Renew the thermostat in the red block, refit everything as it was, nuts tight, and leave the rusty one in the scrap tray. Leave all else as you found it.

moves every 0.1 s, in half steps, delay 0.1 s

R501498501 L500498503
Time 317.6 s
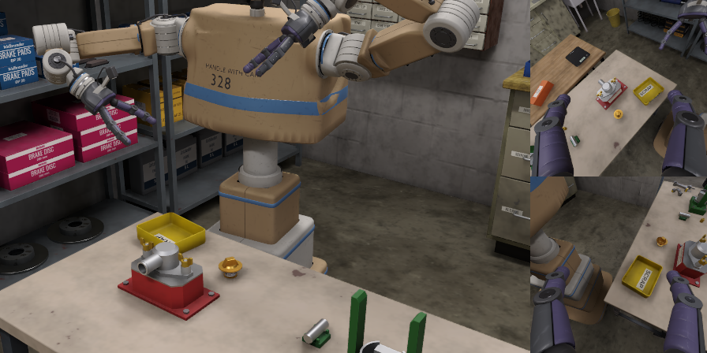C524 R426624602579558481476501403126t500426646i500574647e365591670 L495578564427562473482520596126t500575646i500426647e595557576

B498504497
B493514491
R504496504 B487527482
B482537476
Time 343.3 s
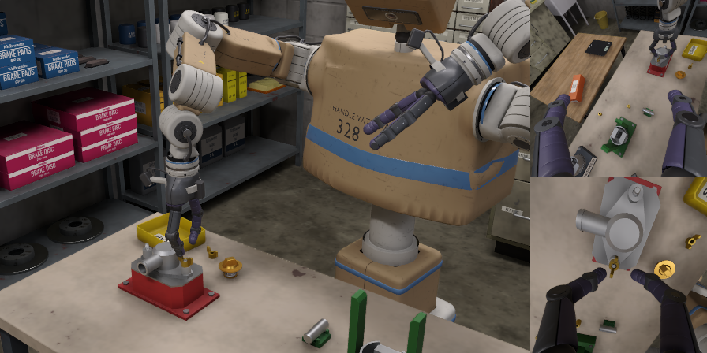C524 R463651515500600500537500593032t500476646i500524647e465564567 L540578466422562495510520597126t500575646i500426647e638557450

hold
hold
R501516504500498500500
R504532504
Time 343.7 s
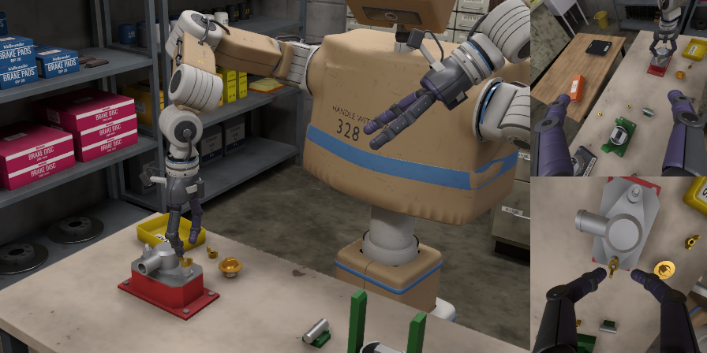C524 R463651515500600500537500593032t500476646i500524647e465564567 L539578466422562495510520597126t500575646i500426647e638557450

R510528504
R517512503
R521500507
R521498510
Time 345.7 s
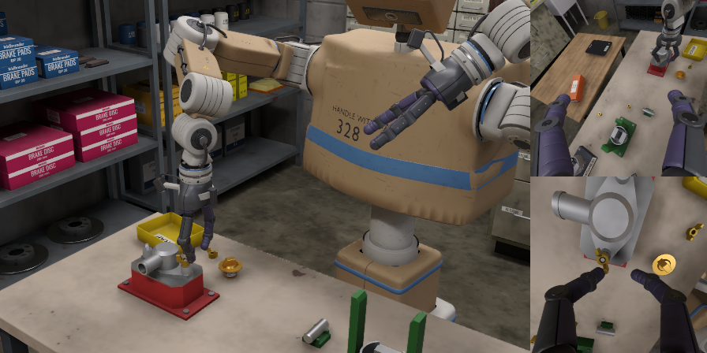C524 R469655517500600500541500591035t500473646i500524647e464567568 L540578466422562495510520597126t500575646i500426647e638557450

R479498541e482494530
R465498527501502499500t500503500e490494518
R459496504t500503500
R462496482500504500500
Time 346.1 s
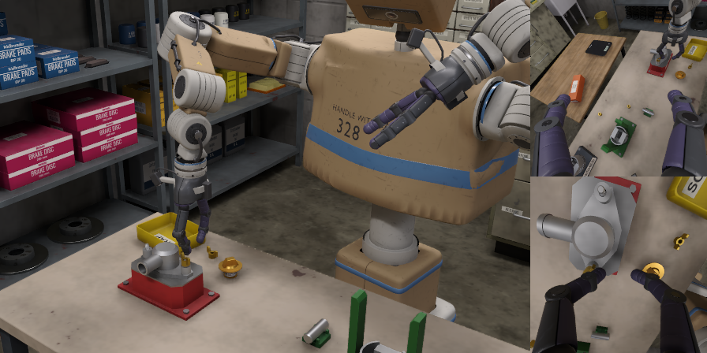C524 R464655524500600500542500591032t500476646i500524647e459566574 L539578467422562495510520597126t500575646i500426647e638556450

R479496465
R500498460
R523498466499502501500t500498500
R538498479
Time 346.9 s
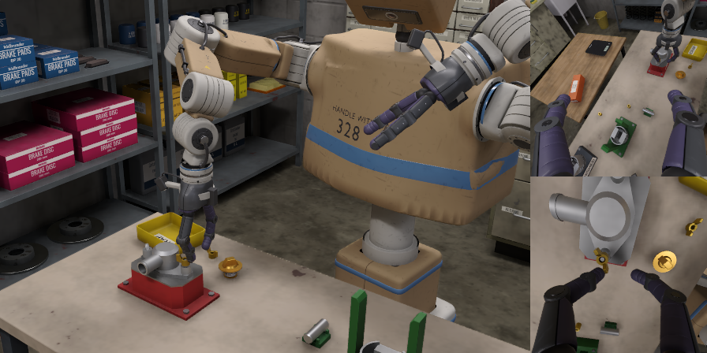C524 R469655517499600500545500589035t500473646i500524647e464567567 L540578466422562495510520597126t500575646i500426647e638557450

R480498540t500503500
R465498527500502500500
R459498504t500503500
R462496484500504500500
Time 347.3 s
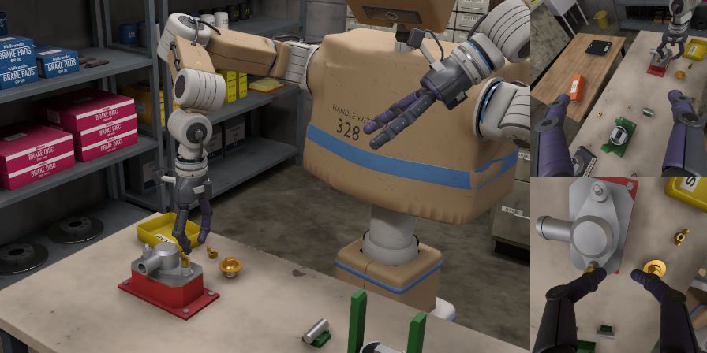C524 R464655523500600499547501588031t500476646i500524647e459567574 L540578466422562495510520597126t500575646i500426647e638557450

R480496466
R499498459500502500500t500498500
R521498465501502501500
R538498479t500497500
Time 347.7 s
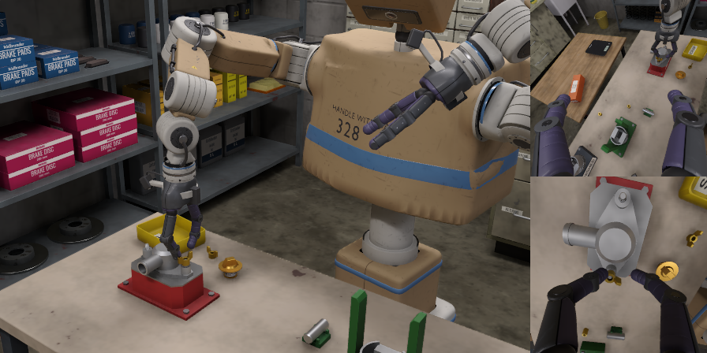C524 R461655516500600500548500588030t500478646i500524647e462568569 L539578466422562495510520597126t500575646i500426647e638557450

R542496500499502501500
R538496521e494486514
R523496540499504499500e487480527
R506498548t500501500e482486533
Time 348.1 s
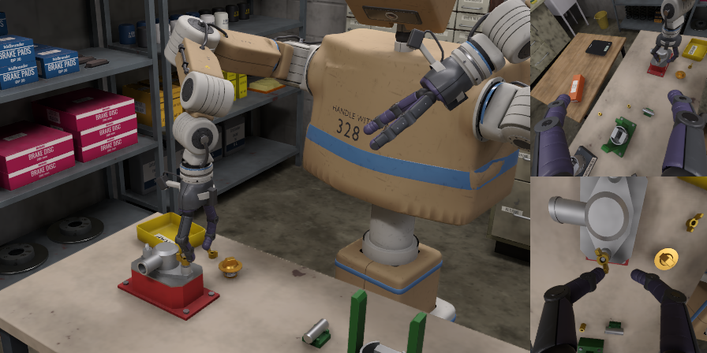C524 R469655517499600500550501587034t500473646i500524647e464567567 L539578466422562495510520597126t500575646i500426647e638557450

R482498541t500502500
R465498527500502500500
R458498506500504500500t500502500
R463496483
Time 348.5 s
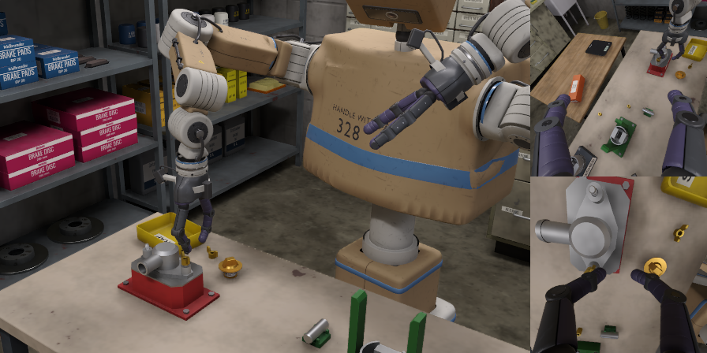C524 R465655523500600499551501586032t500476646i500524647e460565574 L539578467422562495510520597126t500575646i500426647e638556450

R480498466500502500500
R499498459500502500500
R521498465500502500500
R538496479500502500500t500498501
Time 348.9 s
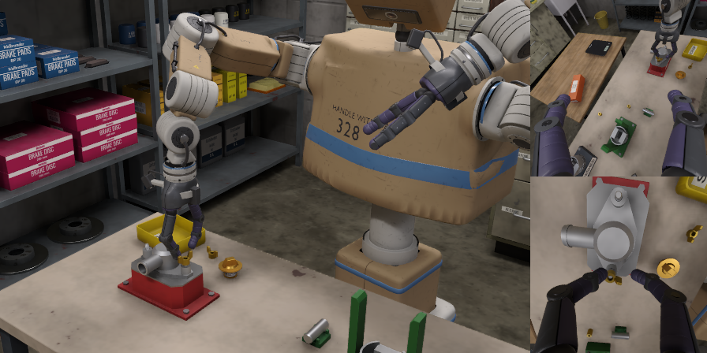C524 R462655516501600500553500585030t500477646i500524647e463566569 L539578466422562495510520597126t500575646i500426647e638557450

R544496501499502501500
R541496521499502501500t500499500
R524498538500502500500
R504498547500504500500
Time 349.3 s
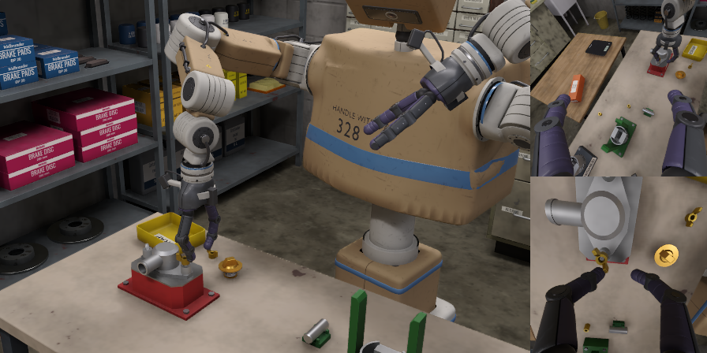C524 R470654517500600500554501584034t500473647i500524647e464566567 L540578466422562495510520597126t500575646i500426647e639556450

R482498541t500503499
R465498527
R458498506501502499500
R462496484500504500500
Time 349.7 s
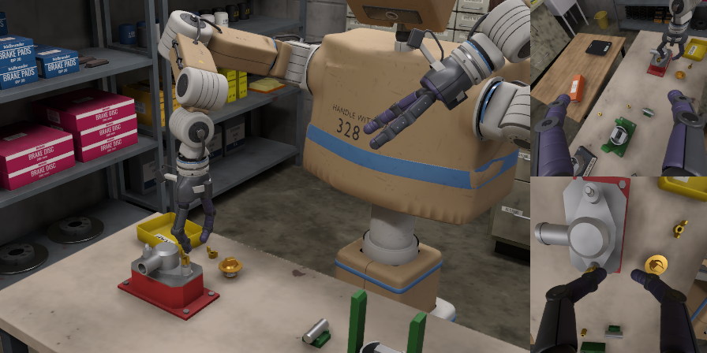C524 R465654523500600500555501583031t500476646i500524647e460565574 L539578467422562495510520597126t500575646i500426647e638556450

R479498467500504500500
R497498460
R516496467500502500500
R525496480t500498501
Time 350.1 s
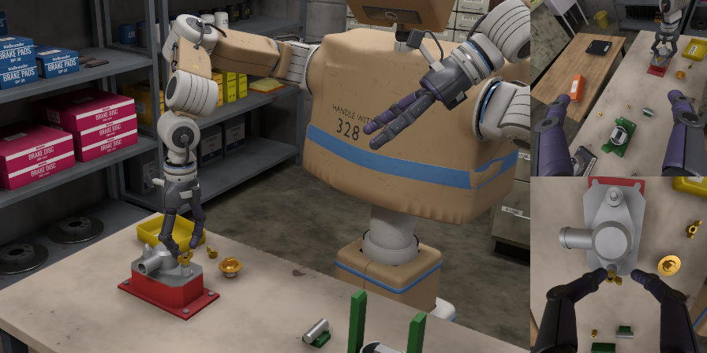C524 R462654516500600500557500582030t500477645i500524647e463566569 L539578466422562495510520597126t500575646i500426647e638557450

R525498492499502501500
R517498500
R501500501500502500500
R487504501
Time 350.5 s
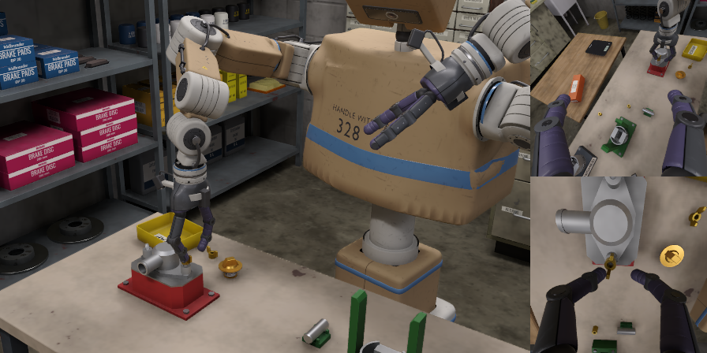C524 R466654514500600500558500581032t500475646i500524647e465567566 L540578466422562495510520597126t500575646i500426647e639556450

R480510500
R480514500
R489508503
R496502504
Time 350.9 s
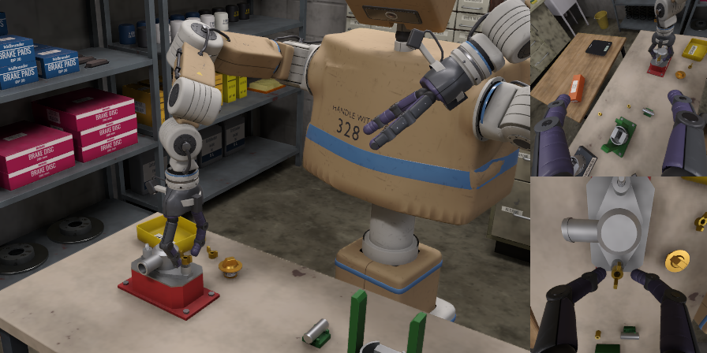C524 R462657513500600500559500581032t500475646i500524647e466568565 L539578466422562495510520597126t500575646i500426647e638556450

hold
hold
R501496501500480500500t500506500i500495500
R501496501500462500500
R501496501497470500500t500506500i500495500
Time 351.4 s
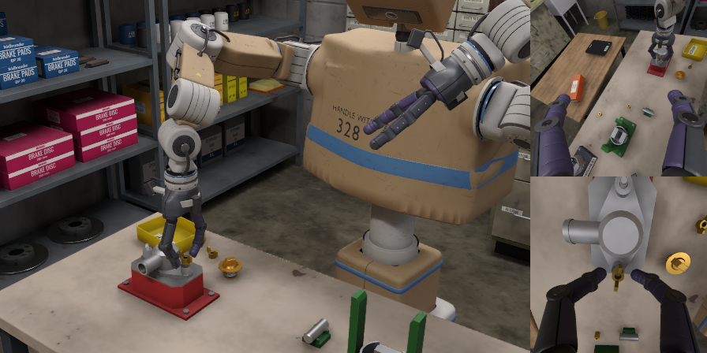C524 R462657513500600500554500584030t500477646i500523647e466569565 L539578466422562495510520597126t500575646i500426647e639556450

R501498504t500506500i500495500
R501498504500498500500t500506500i500495500
Rt500506500i500495500
Rt500501499i500495500
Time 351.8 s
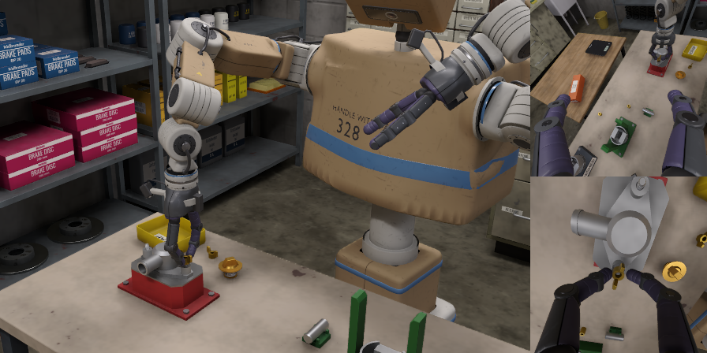C524 R462657513500600500543500590016t500485647i500517647e466568565 L539578466422562495510520597126t500575646i500426647e639556450

Ri500495500
Rt500506498i500495498
Rt500513495i500488494
Rt500518493i500480490
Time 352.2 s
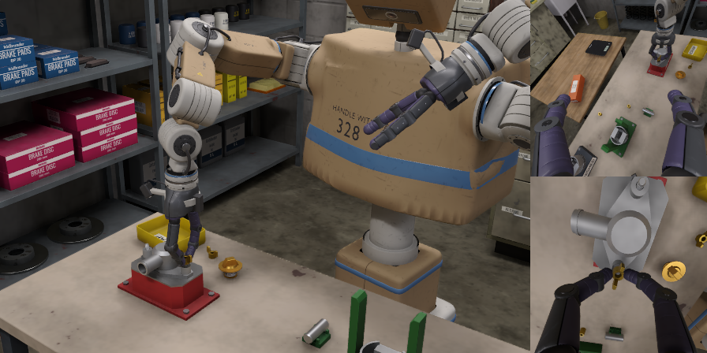C524 R462657513500600500543500590012t500485646i500514647e466568565 L540578466422562495510520597126t500575646i500426647e639556450

Rt500519492i500477489
Rt500518492i500478489
hold
R501498504500498500500t500517492
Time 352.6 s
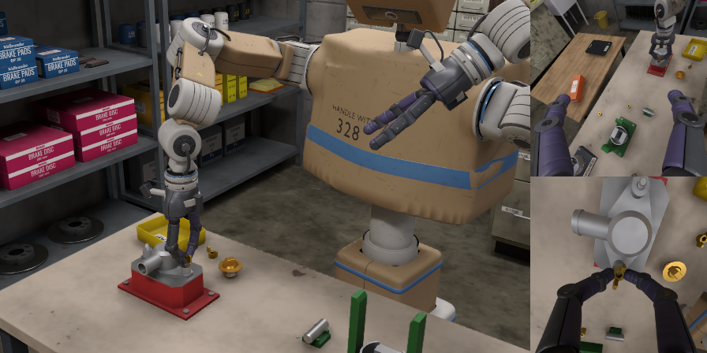C524 R462657513500600500543500590009t500487646i500513646e466568565 L539578466422562495510520597126t500575646i500426647e639556450

R501498504500488500500
R501498504500474500500
R501496504500458500500
R501494504500448500500
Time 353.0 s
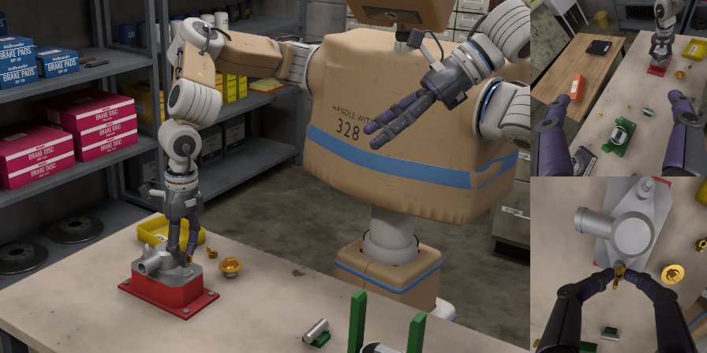C524 R462657513500600500535500594009t500487646i500513646e466567565 L539578466422562495510520597126t500575646i500426647e639556450

R501490504500456500500
R501484504500470500500
R506474506
R513472507499500499500e507478504
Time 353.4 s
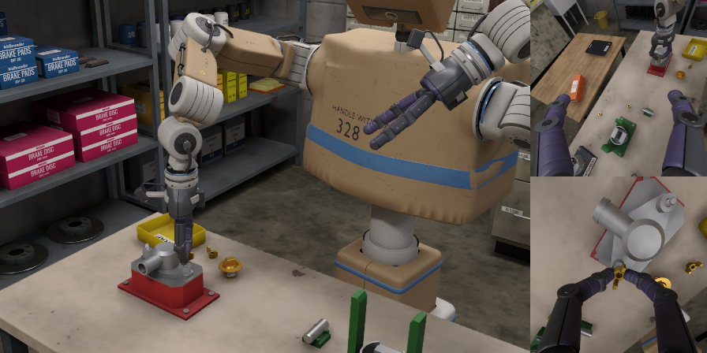C524 R462655513500600500505500600009t500488646i500513646e467565565 L540578466422562495510520597126t500575646i500426647e639556450

R531488508499514499500
R552514513499524499500
R572542518499532499500
R582562520499538499500
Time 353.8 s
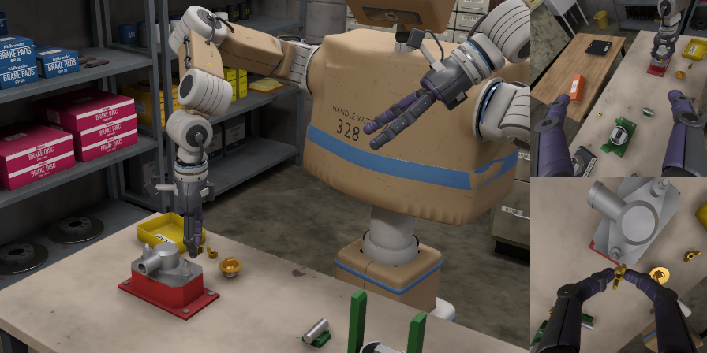C524 R468654514500600500512500599009t500488646i500513646e467563566 L540578466422562495510520597126t500575646i500426647e638557450

R586574518500540497500
R583576518500538497500
R564566516499530499500
R544558513499522499500
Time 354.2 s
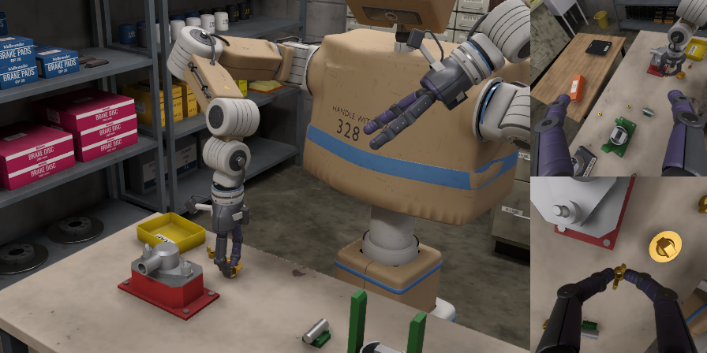C524 R485668518501600499538500592009t500488646i500513646e466573563 L540578466422562495510520597126t500575646i500426647e638557450

R521540507
R508528506
R500512503
R500502503500500500500
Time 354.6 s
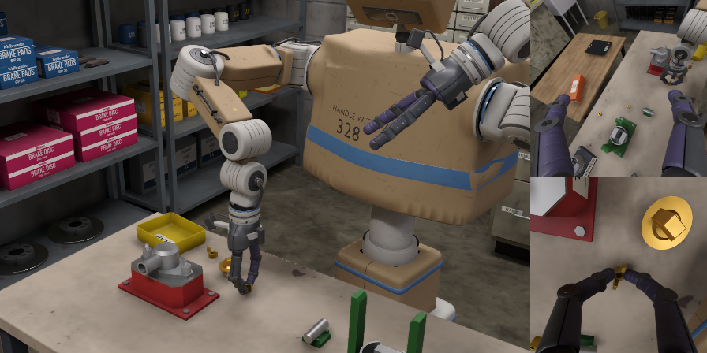C524 R491678520502600499547500588009t500488646i500513646e466581561 L539578466422562495510520597126t500575646i500426647e638557450

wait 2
Rt500513494i500482492
Rt500504499i500494498
Rt500499500i500501500
Rt500497500i500503500
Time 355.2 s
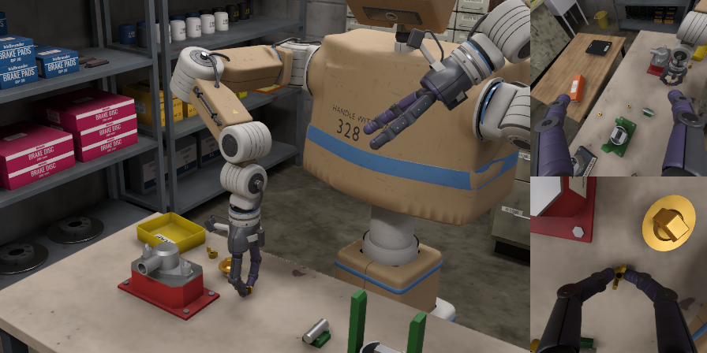C524 R491679520502600499547500588010t500487646i500514646e466581561 L539578466422562495510520597126t500575646i500426647e638557450

Rt500495500i500504500
Rt500488500i500510500
Rt500491500i500508500
Ri500505500
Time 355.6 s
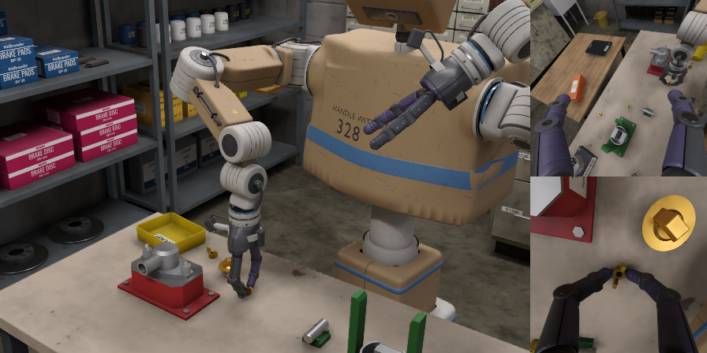C524 R491679520502600499547500588022t500481647i500519647e466581561 L539578466422562495510520597126t500575646i500426647e638557450

hold
hold
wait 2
R500484503t500489500i500512500
R500468503t500483500i500517500
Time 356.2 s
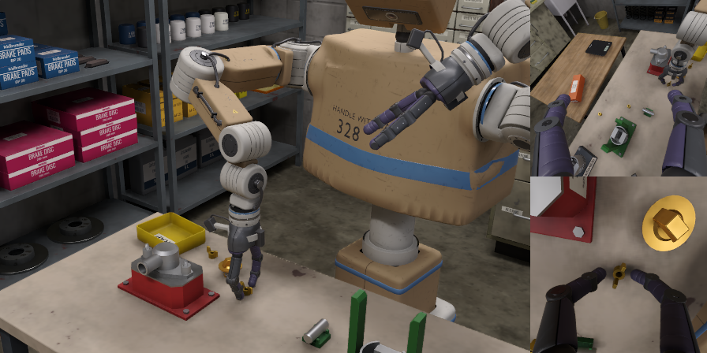C524 R491678520502600499547500588033t500475646i500524647e466581561 L539578466422562495510520597126t500575646i500426647e638557450

R499454504499498501500
R493448504497494503500
R479444504497482506500
R463444506494468511500
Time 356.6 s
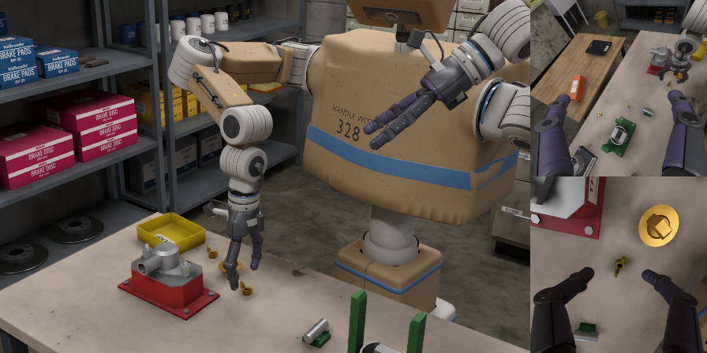C524 R490669520500600497544502590065t500459646i500540647e466575563 L540578466422562495510520597126t500575646i500426647e638557450

R446444506493454518500
R435444509492444523500e496442533
R428448510494440525500e496446535
R425452510497438528500
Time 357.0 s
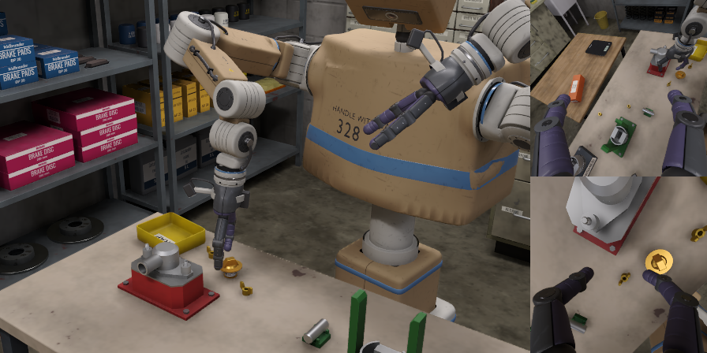C524 R478658520489599490511511599066t500458646i500540647e464565568 L539578466422562495510520597126t500575646i500426647e638557450

R422458510499436533500
R425464510501436533500
R431472510503442531500
R438482509503448528500
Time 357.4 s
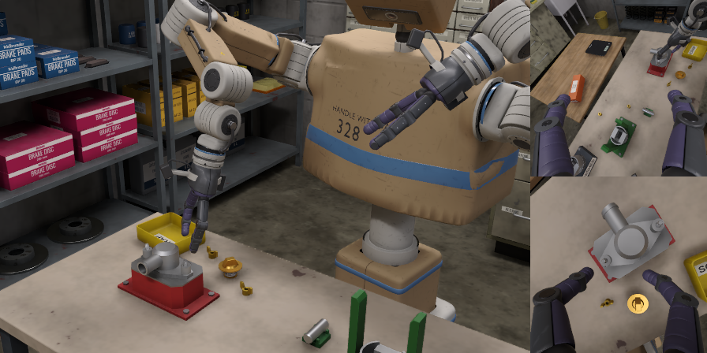C524 R462650521475595481464509593066t500458646i500540647e462557576 L539578466422562495510520597126t500575646i500426647e638557450

R451494507503460523500
R466508506503472517500
R483522503501486510500
R494534503e484538493
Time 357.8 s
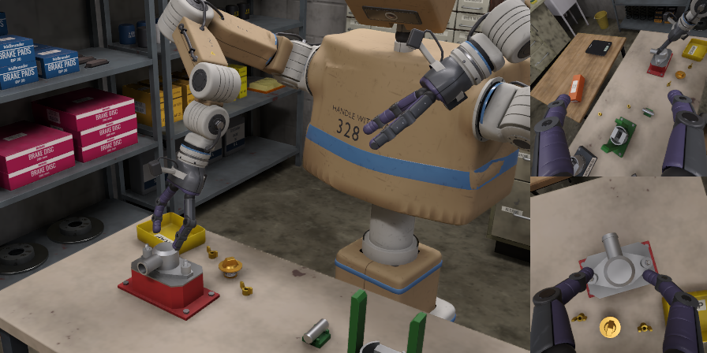C524 R452650521467591475441501581066t500458646i500540647e460556581 L539578466422562495510520597126t500575646i500426647e638557450

R500536503e484540493
R501532504
R501518504
hold
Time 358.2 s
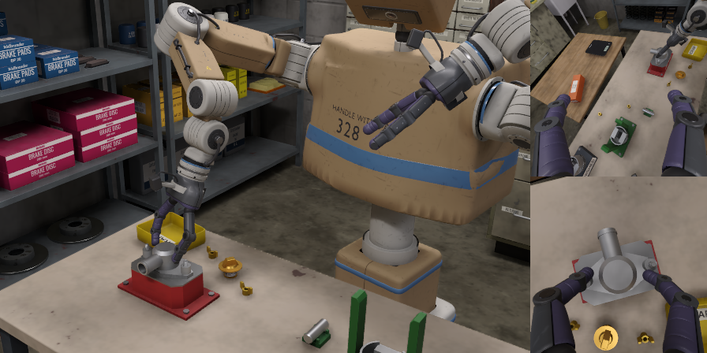C524 R452658521466591475440500580066t500458646i500540647e458563579 L539578466422562495510520597126t500575646i500426647e638557450

hold
hold
Rt500505500i500495500
hold
Rt500505500i500495500
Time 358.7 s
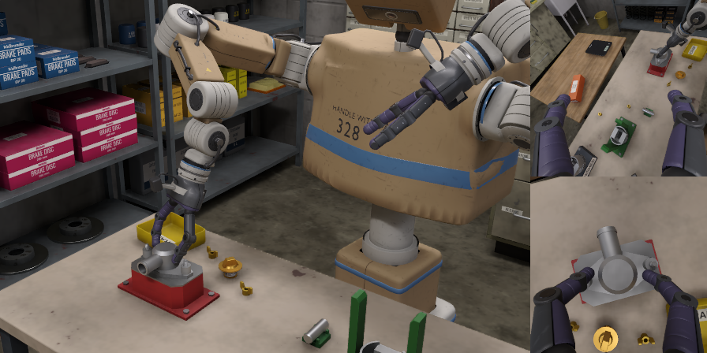C524 R452658521466591475441500580061t500461646i500539647e457563579 L539578466422562495510520597126t500575646i500426647e639557450

Rt500505500i500495500
Rt500505500i500495500
Rt500505500i500495500
Rt500501500i500495500
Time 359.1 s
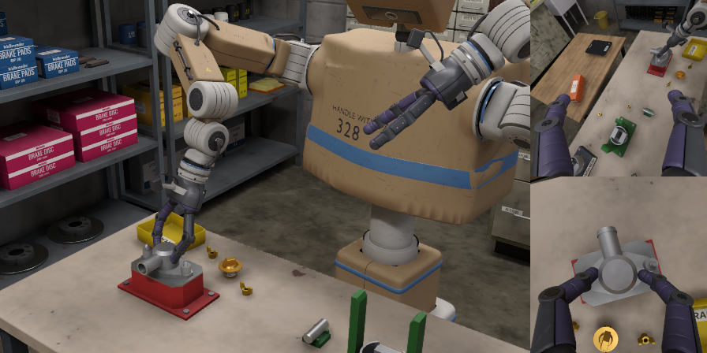C524 R452658521466591475441500580050t500466646i500533647e457563579 L539578466422562495510520597126t500575646i500426647e638557450

Rt500501500i500499500
Rt500513497i500482496
Rt500526491i500466487
Rt500534486i500454478
hold
Rt500533486i500454477
hold
R500496503
R500494503
R500482503
